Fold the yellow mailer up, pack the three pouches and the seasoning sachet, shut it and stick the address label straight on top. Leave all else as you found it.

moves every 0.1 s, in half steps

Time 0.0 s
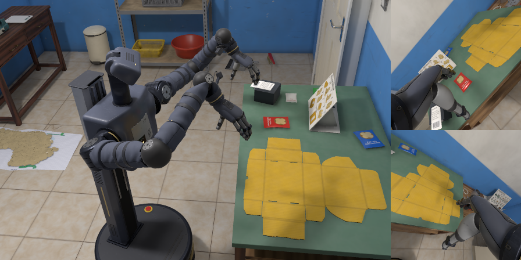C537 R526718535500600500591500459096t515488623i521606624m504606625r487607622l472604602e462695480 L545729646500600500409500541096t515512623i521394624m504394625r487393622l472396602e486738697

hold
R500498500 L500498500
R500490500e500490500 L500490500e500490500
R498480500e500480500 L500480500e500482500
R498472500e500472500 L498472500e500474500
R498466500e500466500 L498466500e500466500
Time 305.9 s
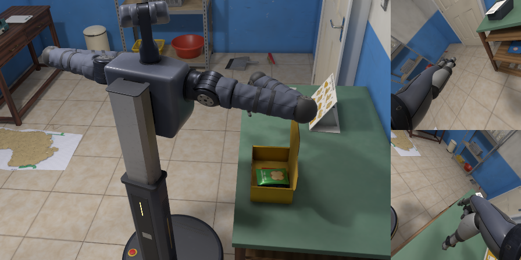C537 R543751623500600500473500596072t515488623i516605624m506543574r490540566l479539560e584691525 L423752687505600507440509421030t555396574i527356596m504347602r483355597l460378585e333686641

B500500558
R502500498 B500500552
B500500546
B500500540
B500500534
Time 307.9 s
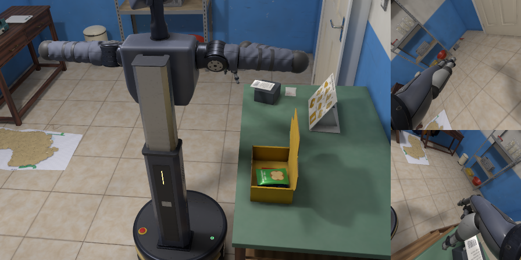C537 R534751695500600500451500587072t515488623i516605624m506543574r490540566l479539560e596690610 L401752730503600508460509409030t555396574i527356596m504347602r483355597l460378585e324686657

B534500500
B520500500
hold
hold
hold
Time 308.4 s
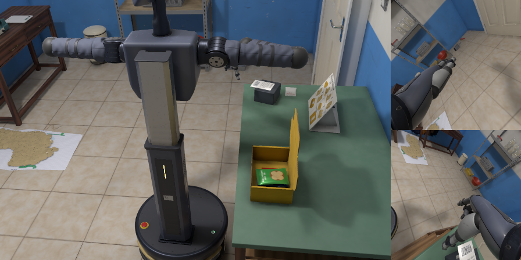C537 R535751701500600500451500587072t515488623i516605624m506543574r490540566l479539560e597690620 L402752736503600508460509409030t555396574i527356596m504347602r483355597l460378585e325686667

hold
hold
hold
hold
hold
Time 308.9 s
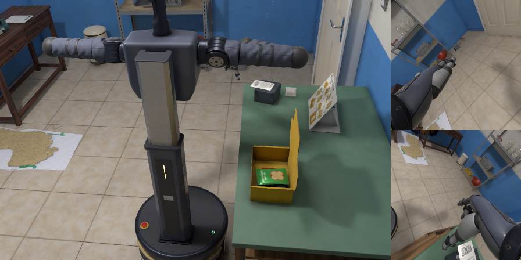C537 R535751702500600500451500587072t515488623i516605624m506543574r490540566l479539560e597690619 L402752736503600508460509409030t555396574i527356596m504347602r483355597l460378585e325686667

R522500503500516500500t500505501i499495501
R545504509500532500500t500512501i499489501
R552506513500538500500t500512501i500487501
R553504511500538500500t500511499i500487494
R553502511500538500500t500510493i500487487
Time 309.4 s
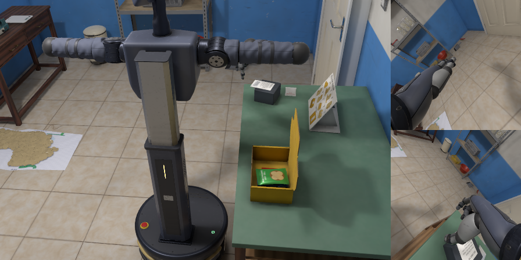C537 R547752704500600500479500598047t515503624i515586622m506543574r490540566l479539560e597684617 L402752736503600508460509409030t555396574i527356596m504347602r483355597l460378585e325686667

R553504511500538500500t500513485i501489484
R553506511500538500500t501511491i500498499l500500499
R553504511500538498500t500504497i500498500m500500497r500500498l500500497
R551504511500538498500t500502494i500498495m500500501r500500501l501500500
R551504511500538500500t499501496i500498497m500500501r499500500l501500500
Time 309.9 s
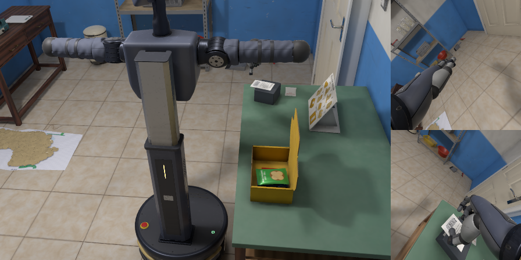C537 R561753707500600500515500599030t516516610i516578610m506543574r490540566l479539559e597682616 L402752736503600508460509409030t555396574i527356596m504347602r483355597l460378585e325686667

R551504511500538500500t500502497i500499500m500500498r500501498l500500499
R553504511500538498500t500498501i500501500m500501500r500500501l500500501
R553506511500538500500t500501500i501497497m500500499r500500499l500500499
R553506509500538500500m500500498r500500498l500501498
R553506509500538498500t500500497i500501498m500500501r500500501l500500501
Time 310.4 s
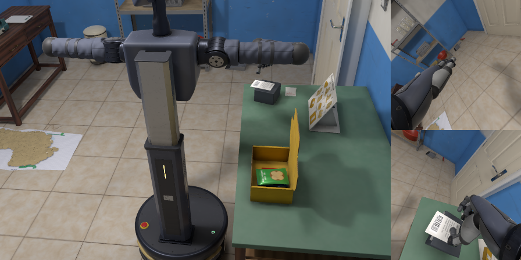C537 R575754710499600500549500587028t515517609i516576608m506544571r490540564l478540557e597685617 L402752736503600508460509409030t555396574i527356596m504347602r483355597l460378585e325686667

R551508509500538498500l500500502
R551510509500538498500
R553512509501536496500m500500501
R554514507501536496500
R552516507501538496500
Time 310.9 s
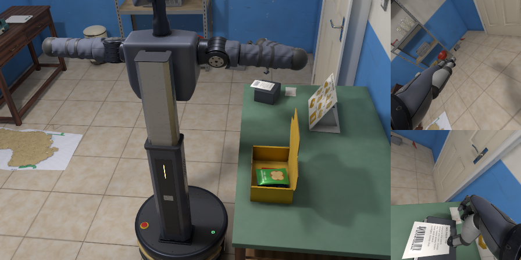C537 R590758712502600501576498565030t515516607i516578608m506544574r490540566l478540560e597692620 L402752736503600508460509409030t555396574i527356596m504347602r483355597l460378585e325686667

R552516507501538496500
R552518507501538496500
R552518507501538496500
R552516507501538496500
R552516507503538496500
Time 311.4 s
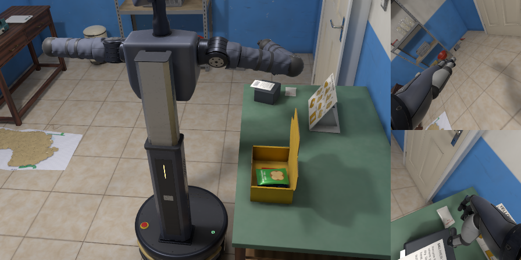C537 R604762714505600501594495533030t515516607i516578608m506544574r490540566l478540560e595703626 L402752736503600508460509409030t555396574i527356596m504347602r483355597l460378585e325686667

R550518506503538496500
R544520505501538496500
R540520506501538496500
R536530505500536498500
R530542504500536498500
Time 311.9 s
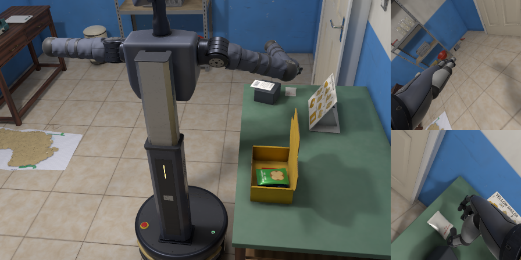C537 R616769716507600500600493498030t515516607i516578608m506544574r490540566l478540560e591714634 L402752736503600508460509409030t555396574i527356596m504347602r483355597l460378585e325686667

R516556503500538498500e475540542
R504562503500536498500e473538541
R498540502500522498500
R498514500
hold
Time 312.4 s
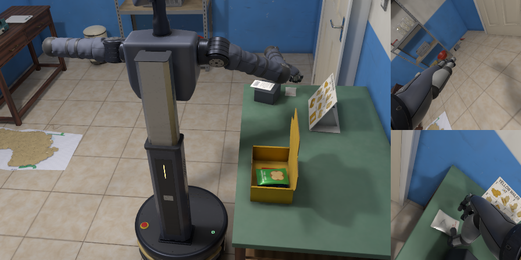C537 R617779716508600499597492478030t515516607i516578608m506544574r490540566l478540560e586721642 L402752736503600508460509409030t555396574i527356596m504347602r483355597l460378585e325686667

hold
R494534499
R490566500500502500500
R492564500
R498540502
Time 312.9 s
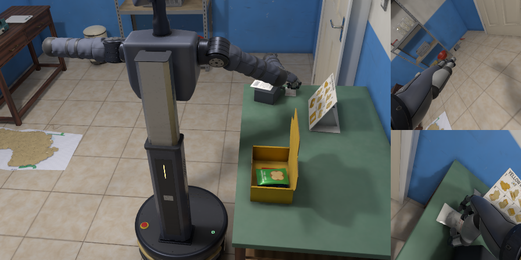C537 R616790716507600499597492477030t515516607i516578608m506544574r490540566l478540560e583726643 L402752736503600508460509409030t555396574i527356596m504347602r483355597l460378585e325686667

R500524500500500500500
R500516498
R498512500
R498510500
hold
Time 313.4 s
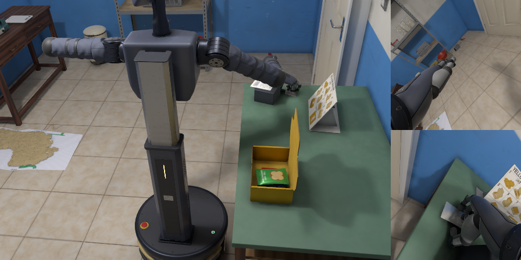C537 R615793716508600499597492477030t515516607i516579607m506544574r490540566l478540560e582727644 L402752736503600508460509409030t555396574i527356596m504347602r483355597l460378585e325686667

Rt501499500
Rt501503500i500496500
Rt501505499i501489500
Rt501505500
Rt501501500i501495500
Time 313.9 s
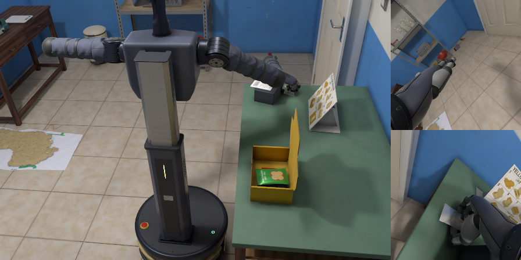C537 R616793716508600499597492477023t516519607i517571607m506544574r490540566l478540560e582727644 L402752736503600508460509409030t555396574i527356596m504347602r483355597l460378585e325686667

Rt500503499i500499500m500500499r500500499l501500499
Rm500500498r500500498
Rr500500497l501500498
Rm500500498
hold
Rl500500499
Rm500500499
R500504500
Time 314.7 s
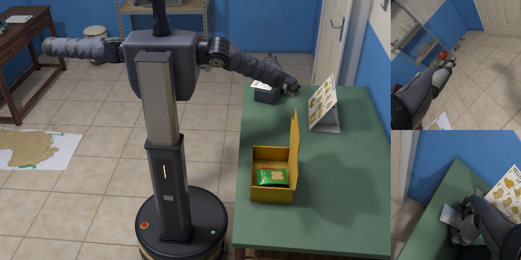C537 R616793716508600499597492477021t516522606i517571606m506544571r490540563l479540557e582727644 L402752736503600508460509409030t555396574i527356596m504347602r483355597l460378585e325686667

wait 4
R502504500
R502504498r500501499
R502504498
R504504499t501500500
R506504499
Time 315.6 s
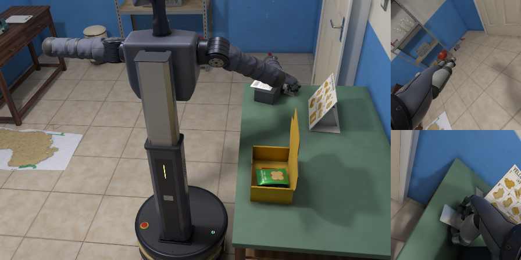C537 R616794716508600499597492477020t516522606i517570606m506544571r490541562l479540557e582727644 L402752736503600508460509409030t555396574i527356596m504347602r483355597l460378585e325686667

R506502499t501503500i500497501
R504502499i500497500m500500499
R504502499t500504500i500497500
R504502499t500504500i500497500
R504500499
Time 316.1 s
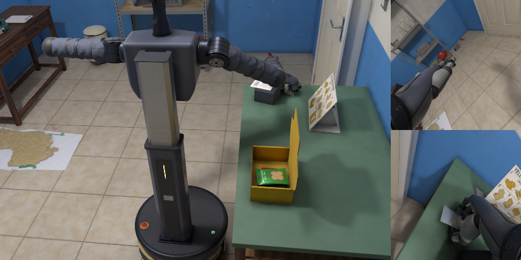C537 R618794716508600499597492477015t517525606i517567606m506544570r490541562l479540557e582727644 L402752736503600508460509409030t555396574i527356596m504347602r483355597l460378585e325686667

R504500499i500498500
R504498499t500503499i500497500l500500499
R504496499t501504499i501497499r500500499
R504496499t501504499i501496499m500500499
R502494498t501505499i501495499r500500498l500501499
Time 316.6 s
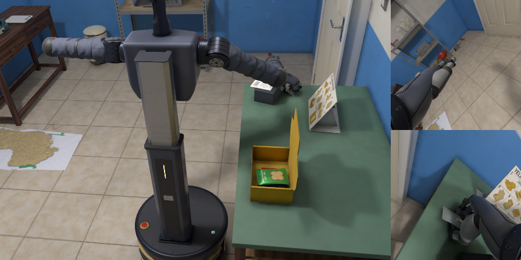C537 R619793715507600499597492477008t517530605i518563606m506544569r490541562l479540556e582727644 L402752736503600508460509409030t555396574i527356596m504347602r483355597l460378585e325686667

R502492498t500505499i500495499m500500498
R500486500t500505499i500495499r500501498l500501499
R500478500t501505499i501495499m500500498l501500499
R500464500t501506498i501495499l501500499
R500452500t500507497i501494498m500500498r500500499l500500499
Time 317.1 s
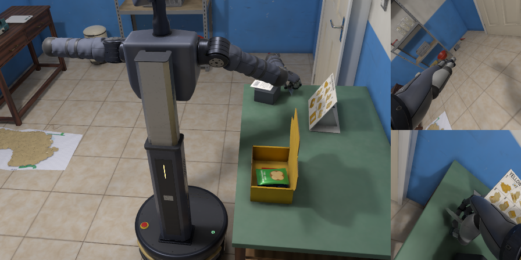C537 R619788715507600499597492477002t518534605i519558606m506544567r490542559l479541554e584725643 L402752736503600508460509409030t555396574i527356596m504347602r483355597l460378585e325686667

R498436500t500509496i501493497l500500499
R498430500t500510496i501492497m500500498r499501498l500500499e520468494
R498454502t501511495i502491496l500501499
Rt501512494i502491495m500500498l500501499
Rt501513494i502490495r500501499l500501499
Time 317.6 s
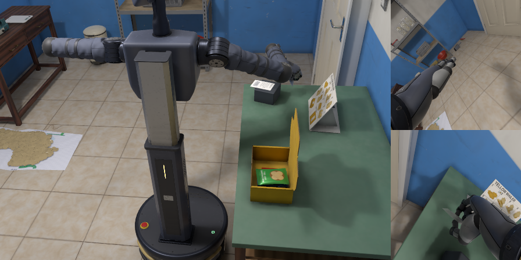C537 R618775715507600499597492477001t518534606i519556607m506545565r490542557l478542553e587719641 L402752736503600508460509409030t555396574i527356596m504347602r483355597l460378585e325686667

R502500500l500500499
Rt501513493m500500498r500500499
hold
R495476493500494500500
R490436480500484500500
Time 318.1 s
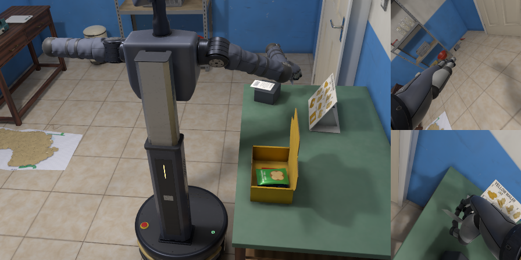C537 R618774715507600499597492479002t518534606i520556607m506546563r490543556l478542552e588718640 L402752736503600508460509409030t555396574i527356596m504347602r483355597l460378585e325686667

R482420470500474500500
R470432465500470500500
R463456470500468502500
R466476477498464502500
R470488479498464500500
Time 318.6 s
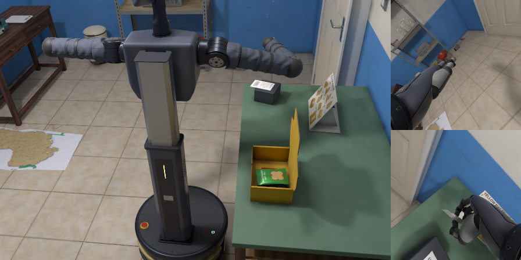C537 R611759707508600501599492507002t518535606i520556607m506546563r490543556l478542552e595703626 L402752736503600508460509409030t555396574i527356596m504347602r483355597l460378585e325686667

R468492479500464500500
R464494478500462502500
R462496478500462502500
R462496478500464502500
R462496478500464502500
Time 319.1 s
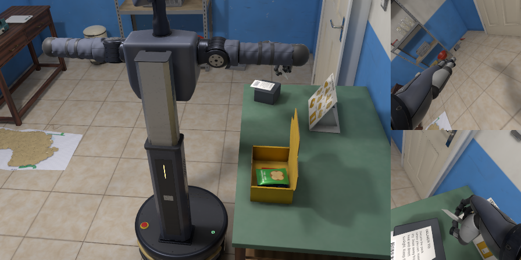C537 R601757702507600503591492540002t518535606i520556607m506546563r490543556l478542552e597684617 L402752736503600508460509409030t555396574i527356596m504347602r483355597l460378585e325686667

R462498478500464500500
R462498478502464500500
R462496476500464502500
R462496476500464502500
R462498478500464500500
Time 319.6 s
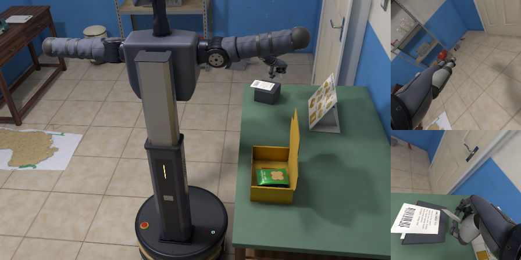C537 R590756695506600505572492569002t518535606i520556607m506546563r490543556l478542552e595665613 L402752736503600508460509409030t555396574i527356596m504347602r483355597l460378585e325686667

R462498478500462500500
R462496478500462500500
R462496478500464502500
R471496482500472502500
R486498491
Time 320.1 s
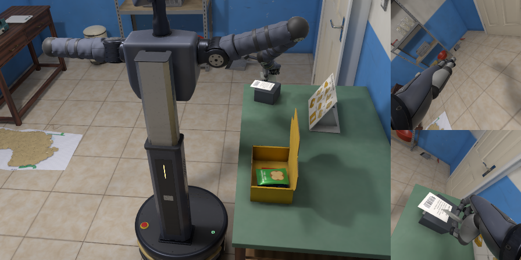C537 R580756690504600506546493588002t518535606i520556607m506546563r490543556l478542552e592655610 L402752736503600508460509409030t555396574i527356596m504347602r483355597l460378585e325686667

hold
hold
R502500500
hold
Rt502513493i500490493r500501499l501500499
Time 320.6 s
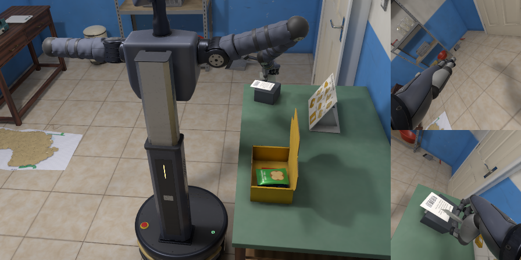C537 R580756689503600506545493589002t518535606i520556607m506546563r490543556l478542552e591655610 L402752736503600508460509409030t555396574i527356596m504347602r483355597l460378585e325686667

B496500500
B490500500
B482500500
B475500500
B468500501
